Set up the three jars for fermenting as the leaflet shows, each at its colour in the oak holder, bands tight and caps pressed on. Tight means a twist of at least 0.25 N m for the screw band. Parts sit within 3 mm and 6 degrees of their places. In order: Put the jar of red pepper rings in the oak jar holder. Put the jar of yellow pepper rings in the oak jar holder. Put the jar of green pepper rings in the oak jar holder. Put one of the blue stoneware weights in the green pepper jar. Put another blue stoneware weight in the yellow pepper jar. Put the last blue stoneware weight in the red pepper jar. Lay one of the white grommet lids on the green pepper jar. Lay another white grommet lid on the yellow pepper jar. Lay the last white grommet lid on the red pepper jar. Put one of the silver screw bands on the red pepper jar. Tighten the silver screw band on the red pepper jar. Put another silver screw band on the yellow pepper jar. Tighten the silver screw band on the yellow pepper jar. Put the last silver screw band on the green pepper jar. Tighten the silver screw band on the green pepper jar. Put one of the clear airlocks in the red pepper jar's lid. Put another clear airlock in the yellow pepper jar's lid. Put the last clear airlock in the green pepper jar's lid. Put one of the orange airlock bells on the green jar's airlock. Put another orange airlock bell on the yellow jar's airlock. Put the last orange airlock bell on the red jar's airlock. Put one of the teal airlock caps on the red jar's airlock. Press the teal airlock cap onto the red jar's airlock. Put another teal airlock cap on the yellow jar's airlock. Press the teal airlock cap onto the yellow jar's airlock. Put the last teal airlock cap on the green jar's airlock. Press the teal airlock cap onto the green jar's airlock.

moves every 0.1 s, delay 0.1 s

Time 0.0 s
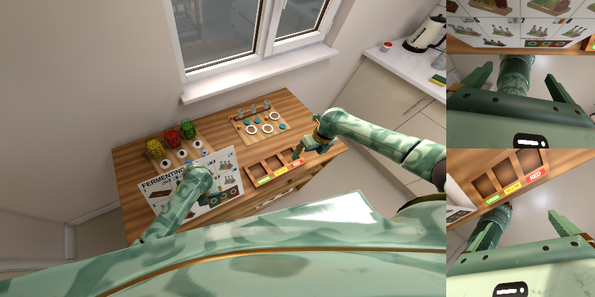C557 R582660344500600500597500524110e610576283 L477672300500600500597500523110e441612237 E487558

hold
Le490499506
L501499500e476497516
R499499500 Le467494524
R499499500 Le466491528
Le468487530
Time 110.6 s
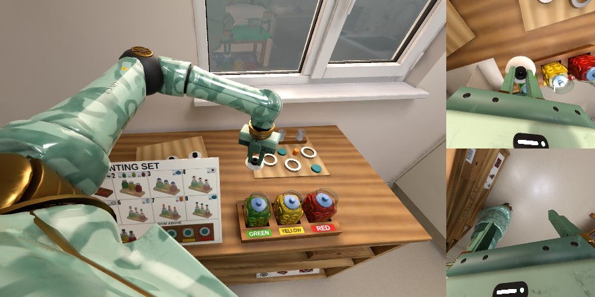C545 R631604230500600500581500442110e613545160 L522614345500600501590500457022e452536345 E536545

L503501447
L503503453
L502507462
L501513476
L501515489
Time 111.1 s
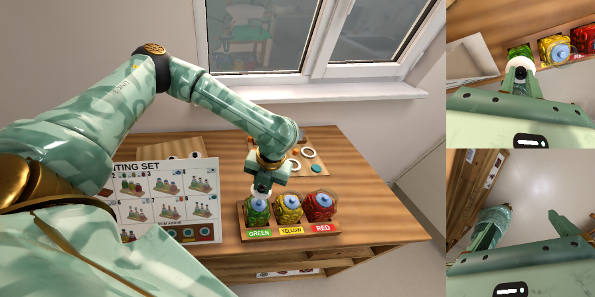C545 R631604230500600500581500442110e613545160 L523616321500600501590500457022e459535345 E536545

L500510496
hold
hold
hold
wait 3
L499502500
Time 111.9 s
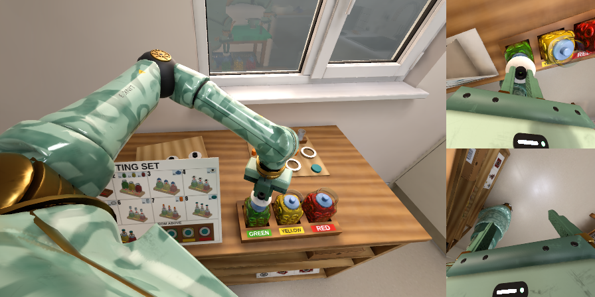C545 R631604230500600500581500442110e613545160 L523620319500600500590500457022e460537344 E536545

L499505501
L499508501
L499509500
L499507499
L500505500
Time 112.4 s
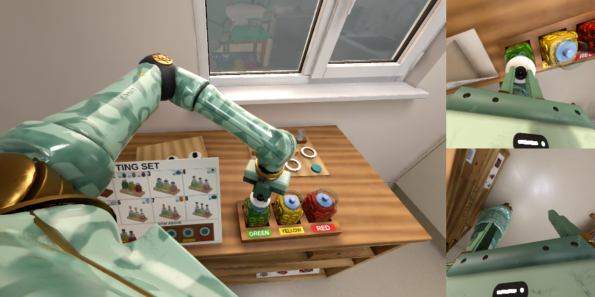C545 R631604230500600500581500442110e613545160 L523623319500600500590500457022e461539344 E536545

hold
hold
L500500500
hold
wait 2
L500500500500500500518
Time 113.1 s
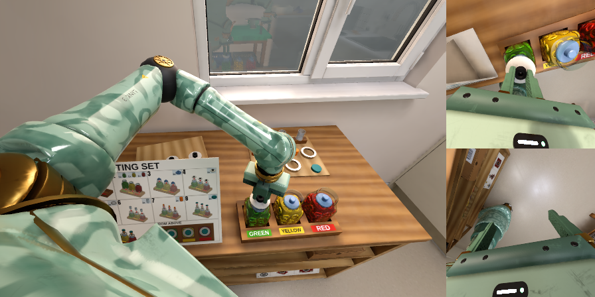C545 R631604230500600500581500442110e613545160 L523624319500600500590500457022e461540344 E536545

hold
hold
hold
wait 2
L500499500
L499489505
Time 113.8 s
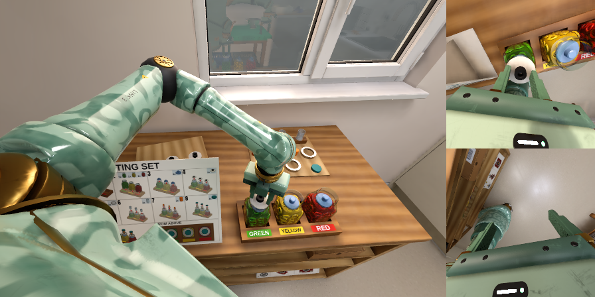C545 R631604230500600500581500442110e613545160 L523624319500600500590500457040e461540344 E536545

L498478513
L497480529
L497489545
L496496555
L495499557
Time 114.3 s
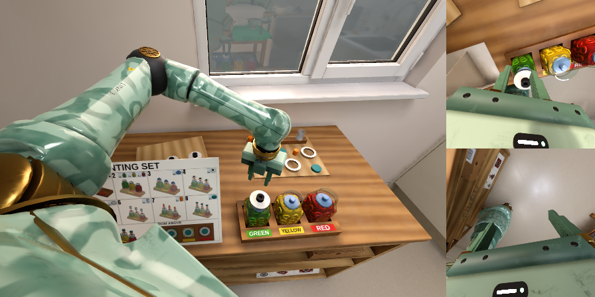C545 R631604230501600500581500442110e613545160 L522617334500600500590500457040e455536345 E536545

L493501557
L490501556
L483504553
L475506550
L466509544
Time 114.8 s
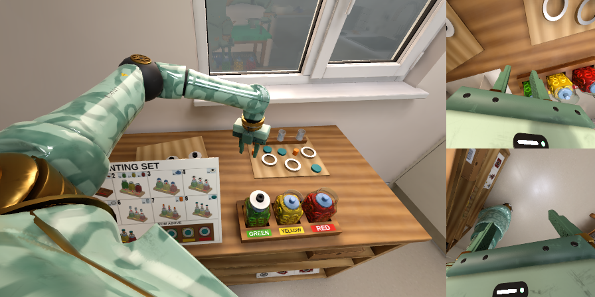C545 R631604230500600500581500442110e613545160 L516618364500600499590500457040e450540345 E536545

L458511536
L453513528
L449514521
L447515514
L446515510
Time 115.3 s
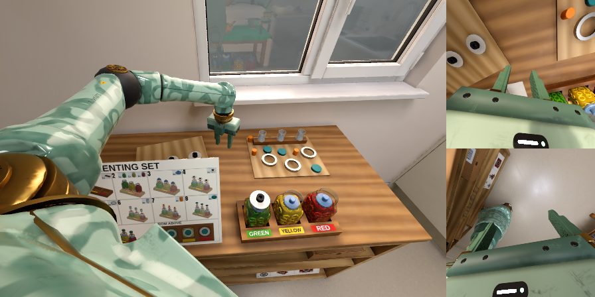C545 R631604230500600500581500442110e613545160 L492625380500600500590500457040e436545345 E536545

L445515507e463502490
L445515506e467501490
L445516505
L445516505
L446515506501501500500
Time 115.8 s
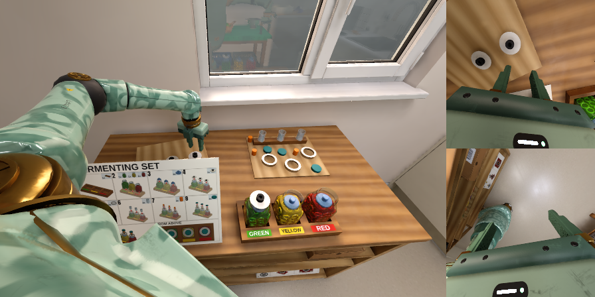C545 R631604230500600500581500442110e613545160 L463633384500600500590500457040e417547339 E536545

L446515506
L451515505
L458515505
L469516504
L481516502
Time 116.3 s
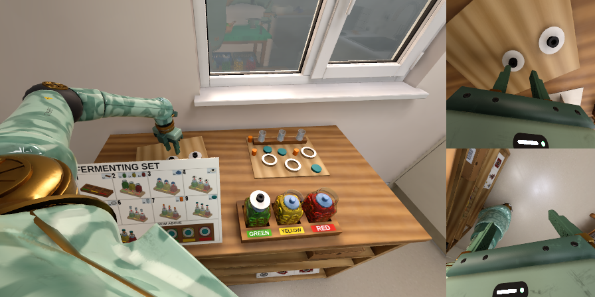C545 R631604230500600500581500442110e613545160 L437642387500600500590500456040e405549333 E536545

L491510501
L497503500
hold
hold
hold
hold
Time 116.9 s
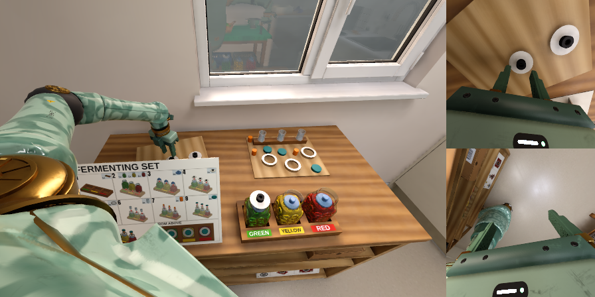C545 R631604230501600500581500442110e613545160 L434645387500600500590500456040e405551333 E536545

hold
L501509499
L501518499
L501521500
L500519500
L499514500
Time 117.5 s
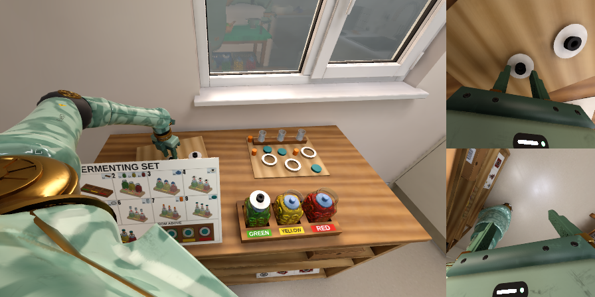C545 R631604230500600500581500442110e613545160 L434652387500600500590500456040e408554334 E536545

L500510500
L500505500
L500502500
hold
hold
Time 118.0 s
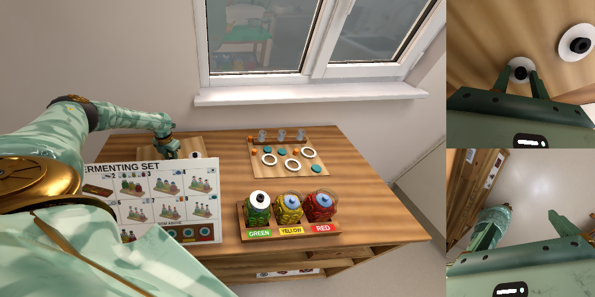C545 R631604230501600500581500442110e613545160 L434656387500600500590500456040e410557334 E536545

L500499500500500500472
hold
hold
hold
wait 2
L509488498
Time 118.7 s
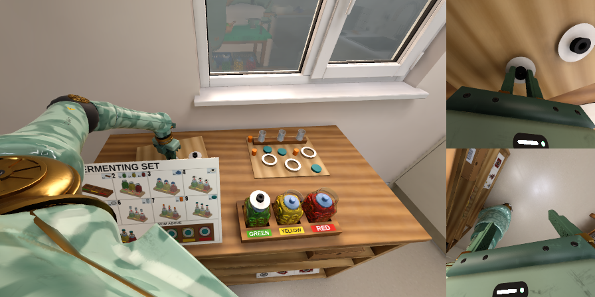C545 R631604230501600500581500442110e613545160 L434656387500600500590500456022e410557334 E536545

L521477497e499487504
L535476496e506488507
L546482494e514493509
L553485494e521496511
L555486494499500500500
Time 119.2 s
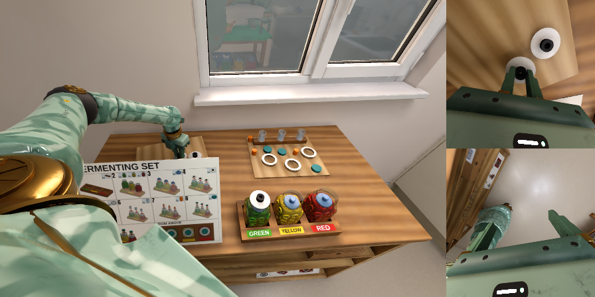C545 R631604230501600500581500442110e613545160 L448647385500600501590501456022e412552337 E536545

L555486493
L555486493
L555486494
L555486493
L554486492
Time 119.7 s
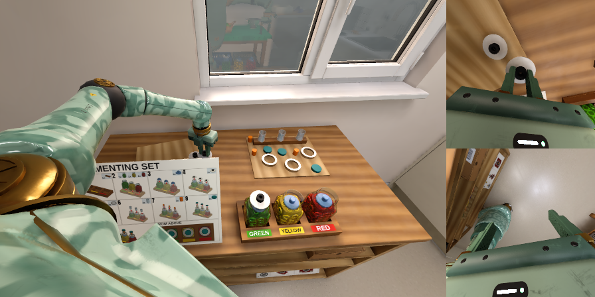C545 R631604230501600500581500442110e613545160 L478640382499600500590500456022e427551342 E536545

L554486490e538494506
L553485485
L551484482
L549485477
L547485472
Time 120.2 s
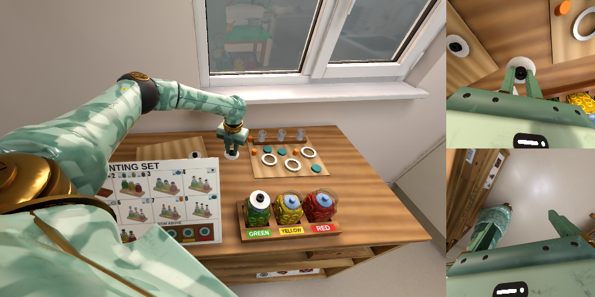C545 R631604230501600500581500442110e613545160 L506632376499600500590501456022e447548345 E536545

L544484467
L540484464
L536485459e528488497
L533486456e526486495
L530486454
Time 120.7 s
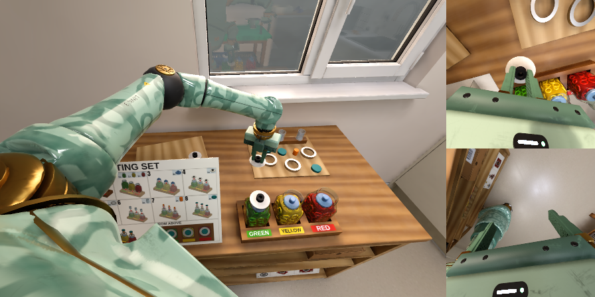C545 R631604230500600500581500442110e613545160 L529624358500600500590501456022e462544344 E536545

L528485453499500500500
L527486452
L527487453
L524491457
L520496463
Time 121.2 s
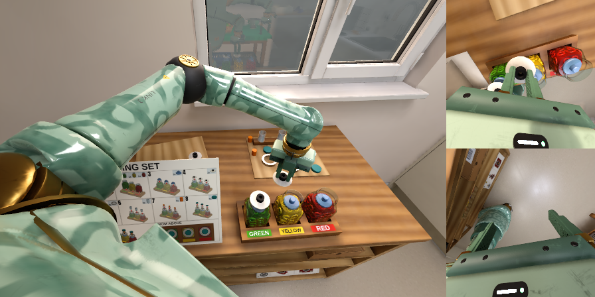C545 R631605230500600500581500442110e613545160 L545618333499600500590501457022e476538339 E536545

L513505476
L506512489
L502510496
hold
hold
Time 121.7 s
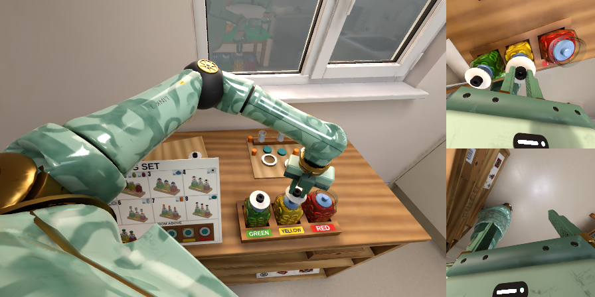C545 R631604230500600500581500442110e613545160 L551620321500600500590500456022e484539336 E536545

hold
hold
hold
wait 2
L498502500
L498506501
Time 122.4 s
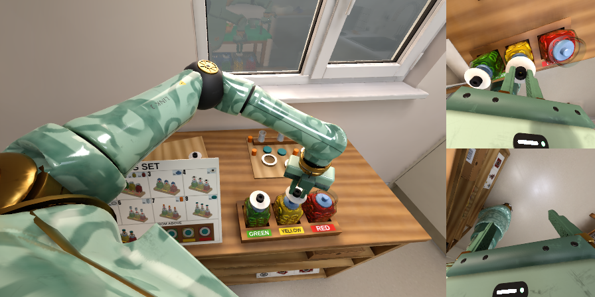C545 R631605230500600500581500442110e613545160 L551620322500600500590500456022e484539336 E536545

L498508500
L499508500
L500507500
L500505500
L499503501
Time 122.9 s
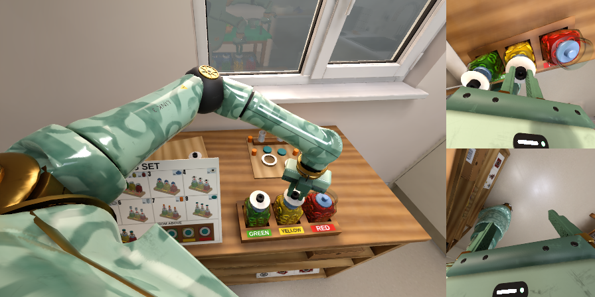C545 R631605230501600500581500442110e613545160 L550624322500600500590500456022e484542336 E536545

hold
hold
hold
L500500500
hold
hold
hold
L500500500
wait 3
L500500500500500500518
hold
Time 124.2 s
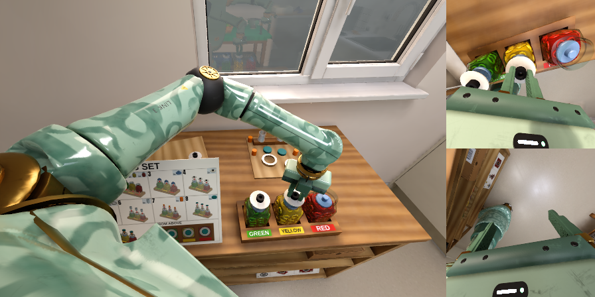C545 R631604230501600500581500442110e613545160 L551624321500600500590500456022e484542336 E536545

hold
hold
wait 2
L499496501
L497484504
L495475510
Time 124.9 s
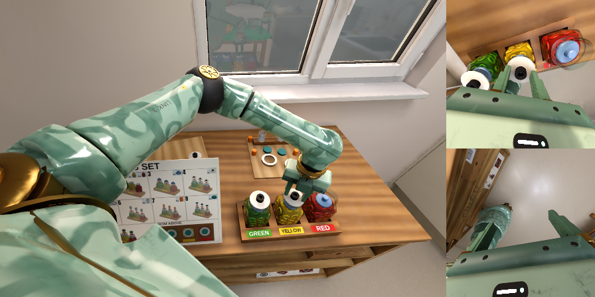C545 R631605230500600500581500442110e613545160 L550623322500600500590500456040e484542336 E536545

L488481525501500500500
L481492539502500499500
L478502547503500499500
L477508548503500499500
L477511548502500499500
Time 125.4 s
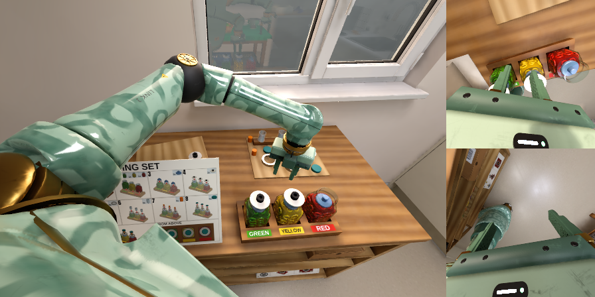C545 R631604230500600500581500442110e613545160 L542618339501600503590501456040e474538340 E536545

L477512548502500499500
L475512547503500499500
L472512545503500499500
L469512542503500498500
L465512539503500498500
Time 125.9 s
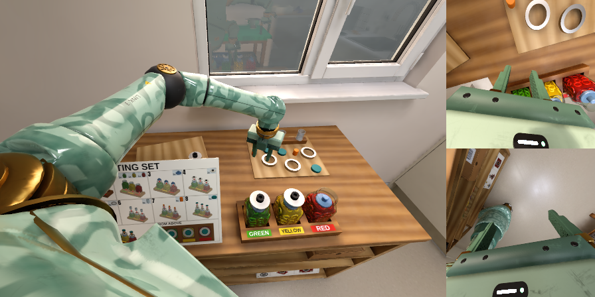C545 R631604230500600500581500442110e613545160 L529624364503600506590500456040e462544344 E536545

L461512535503500499500e472505503
L458512532503500499500e471503502
L455512527503500499500
L453512522503499499500
L451511518503500499500
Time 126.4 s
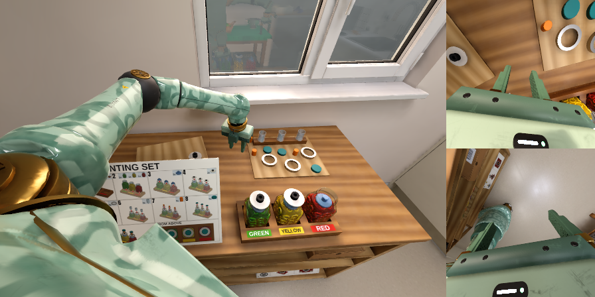C545 R631605230500600500581500442110e613545160 L507631382505599511590500456040e446548345 E536545

L450512515503500499500
L449512511502500499500
L448511509502500499500
L449510509503500499500
L450511509503500499500
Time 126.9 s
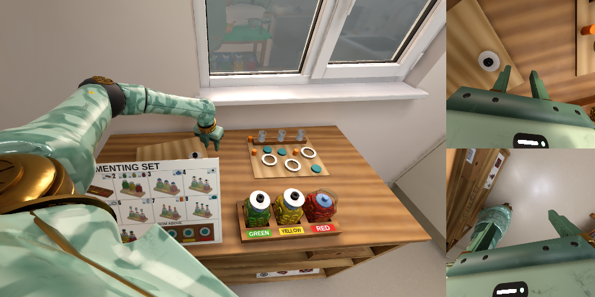C545 R631605230500600500581500442110e613545160 L480638389507598516590500456040e426550342 E536545

L456512507502500499500
L464512506
L476513505501499499500
L486512503e498502499
L494508501
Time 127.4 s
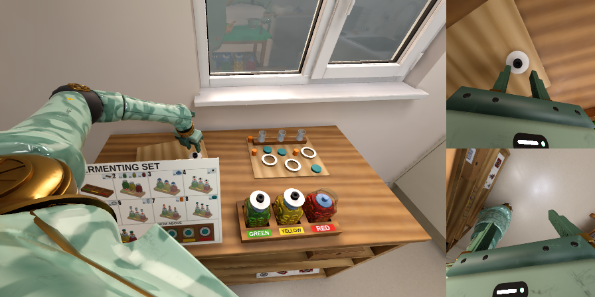C545 R631605230500600500581500442110e613545160 L461644392509598518590500457040e413552337 E536545

hold
L499500499
hold
hold
hold
hold
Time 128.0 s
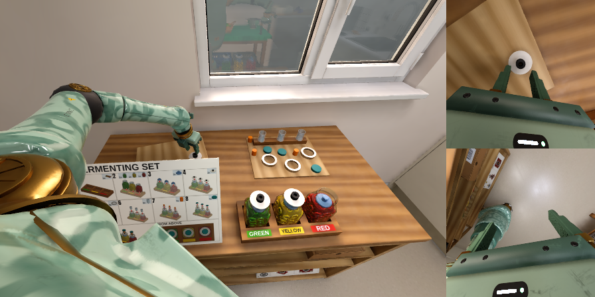C545 R631605230501600500581500442110e613545160 L460646392509598519590500457040e413552337 E536545

L501508502
L502517504
L502520505
L502518504
L501514503
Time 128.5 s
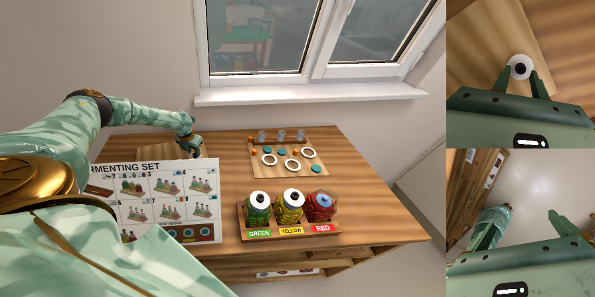C545 R631605230500600500581500442110e613545160 L460652394509598518590500457040e417555338 E536545

L500510502
L500505501
hold
hold
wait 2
L500500500500501500472
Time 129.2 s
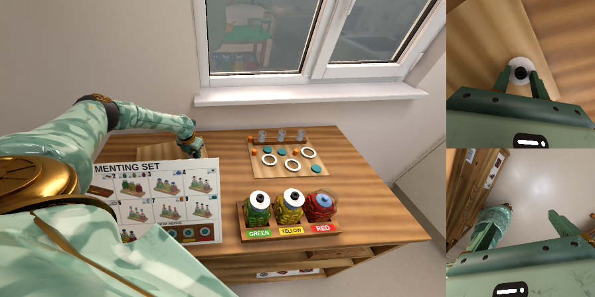C545 R631605230501600500581500442110e613545160 L461656395509598519590500457040e420558338 E536545

hold
hold
hold
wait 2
L503484499
L510469498
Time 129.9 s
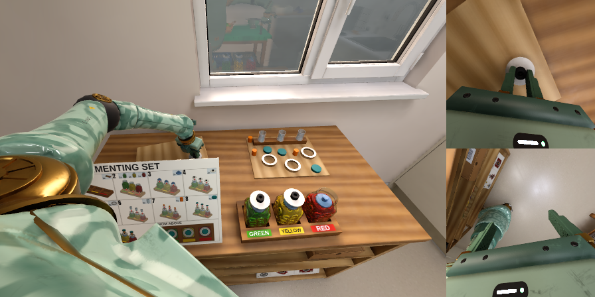C545 R631605230501600500581500442110e613545160 L461656394509598518590500456022e420558338 E536545

L524464495
L538468492
L549476492e524489511
L553483491e530493511
L554487489e534496510
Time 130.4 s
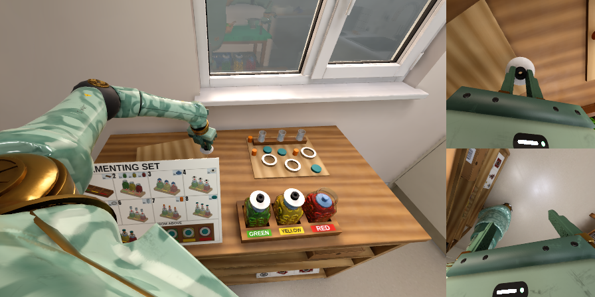C545 R631605230501600500581500442110e613545160 L479640392509598519590500456022e422551341 E536545

L554488487500500500500
L553488483
L552487479
L550487475
L548488473
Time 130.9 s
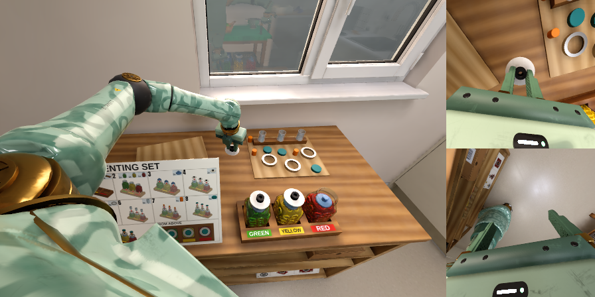C545 R631605230501600500581500442110e613545160 L507633383509598519590501456022e440549345 E536545

L546488470
L545488467e535492499
L544488465
L542488464499500500500
L541488463
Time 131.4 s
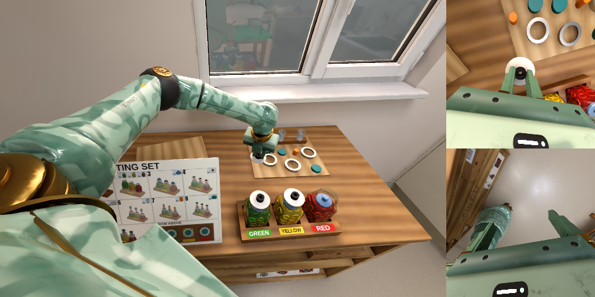C545 R631604230500600500581500442110e613545160 L532627366509598519590500456022e458546344 E536545

L541489462
L541489462
L541488462
L541488462
L540488462
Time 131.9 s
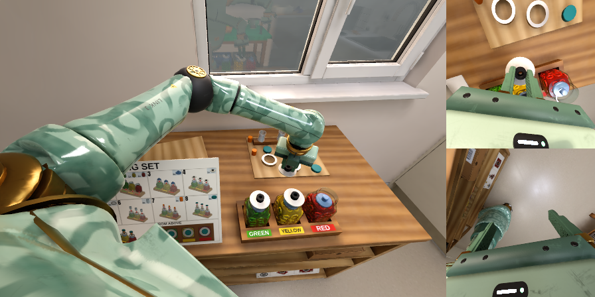C545 R631604230501600500581500442110e613545160 L554621346509598519590500456022e478543339 E536545

L540488463e540495476
L540489463e538495473
L536492466e536499472
L530498472
L519506482
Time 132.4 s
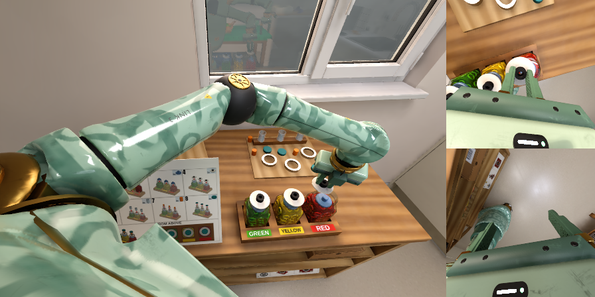C545 R631605230501600500581500442110e613545160 L574616327509598519590500456022e498542325 E536545

L509513491
L503510497
hold
hold
hold
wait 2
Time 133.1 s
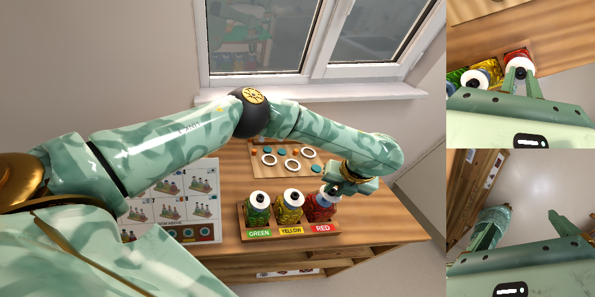C545 R631605230500600500581500442110e613545160 L579620323509598519590500456022e504545320 E536545

hold
L499500502
L498501503
L498503502
L499505501
L499507501
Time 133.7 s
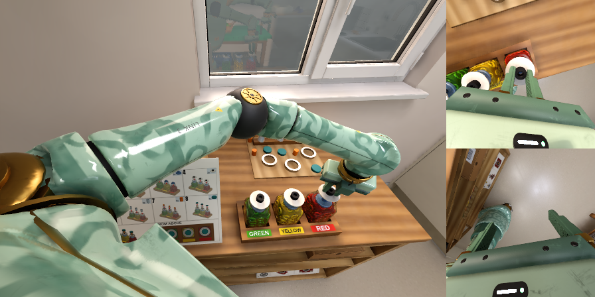C545 R631605230500600500581500442110e613545160 L578621324509598519590500456022e504546320 E536545

L499507500
L500506500
L499505501
L499503501
hold
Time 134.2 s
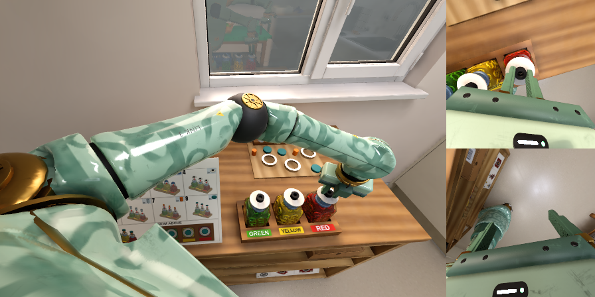C545 R631605230501600500581500442110e613545160 L578624324509598519590500456022e504548320 E536545

hold
L500500501
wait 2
L499500500
L500500500
hold
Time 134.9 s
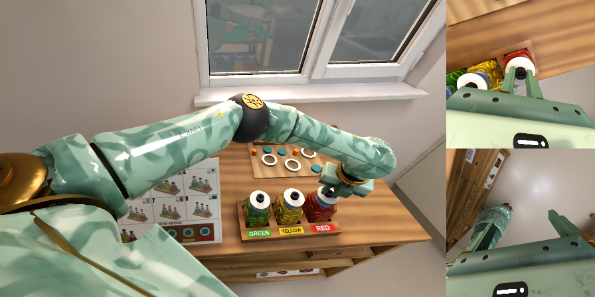C545 R631605230500600500581500442110e613545160 L578624324509598519590500456022e504548319 E536545

hold
hold
hold
L500500500500500500518
hold
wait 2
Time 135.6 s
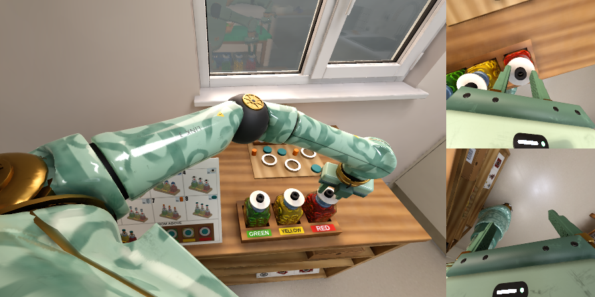C545 R631605230500600500581500442110e613545160 L578624324509598519590500456040e504548319 E536545

L499499500
hold
L497492500
L492480501
L480472502500501501500
L464471502499502501500
L452473502499502500500
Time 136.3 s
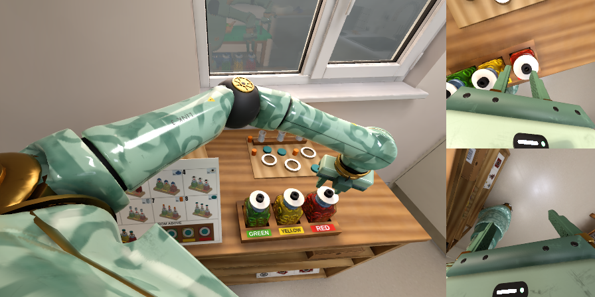C545 R631605230500600500581500442110e613545160 L572615324509598519589500455040e500542324 E536545

L447475502499502500500
L446477502499502501500
L446478501499502502500
L446478502499503502500
L446478502
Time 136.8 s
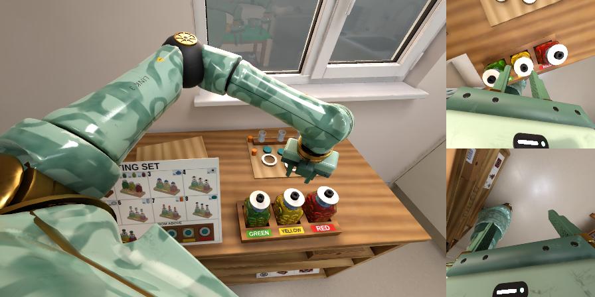C545 R631605230500600500581500442110e613545160 L545603326510598517588500452040e476529339 E536545

L449479502499502501500
L454481501499502502500
L463484501499502502500
L472488501
L481493501
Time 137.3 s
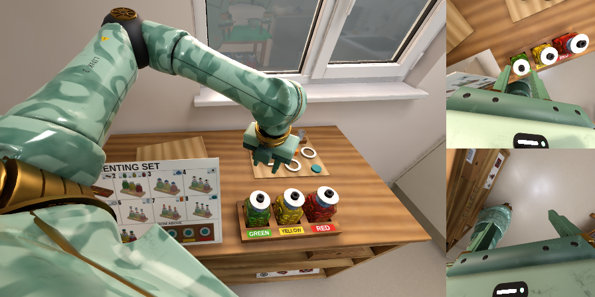C545 R631604230500600500581500442110e613545160 L522593327509598515586500448040e452521343 E536545

hold
hold
hold
hold
B500499503
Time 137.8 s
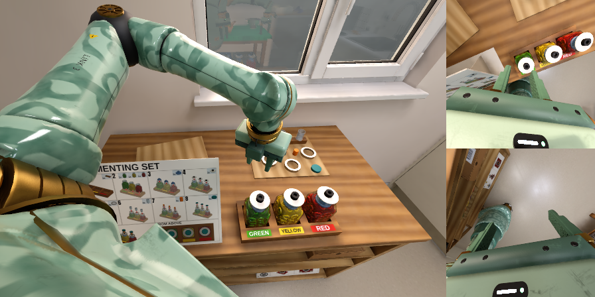C545 R631605230500600500581500442110e613545160 L519592327508598515586501448040e447520343 E536545

B502495510
B504488520
B505482531
B507477541
L500499499 B509472550
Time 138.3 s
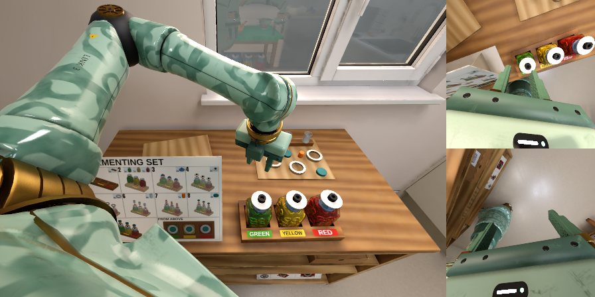C545 R631605230501600500581500442110e611545158 L519592327508598515586501449040e448520344 E536545

B511467559
B512463566
B514460572
B515458576
B516456579
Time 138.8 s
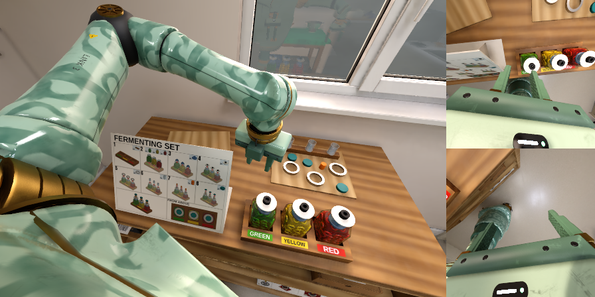C545 R631604230501600500581500442110e609545157 L518591327508598515586501449040e449520346 E536545

B516455580
B516455581
B515456579
B515458576
B514461571
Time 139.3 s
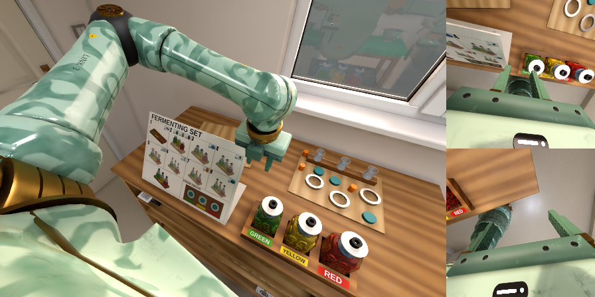C545 R631605230500600500581500442110e609545157 L518591327508598515586501449040e448520346 E536545

B513464565
B511467558
B509472550
B507477541
B505483531
